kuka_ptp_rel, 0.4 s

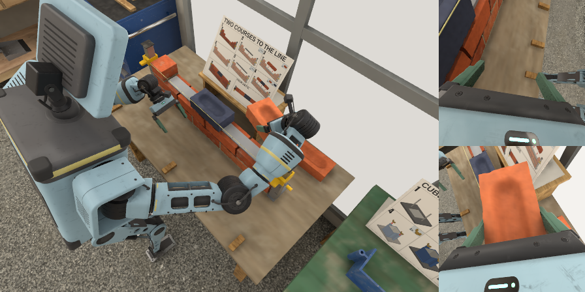R joints 85 37 -30 59 -93 99 -60, 624 -322 377, 17 64 -75, 97 -26 0, 102. L joints 42 26 -34 116 -113 82 -34, 406 45 207, 5 -70 -71, -100 -7 0, 110. Torso joints 475. Base. Camera 75 -637 1191, 35 39 -85, 74 -67 0

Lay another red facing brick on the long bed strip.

R: PTP_REL {A1 -3.90, A2 -5.65, A3 -3.34, A4 2.29, A5 1.10, A6 -1.01, A7 -5.18}
R: GRIP(89.0)
L: PTP_REL {A1 0.03, A2 -0.04, A3 -0.04, A4 0.01, A5 -0.06, A6 0.02, A7 0.05}
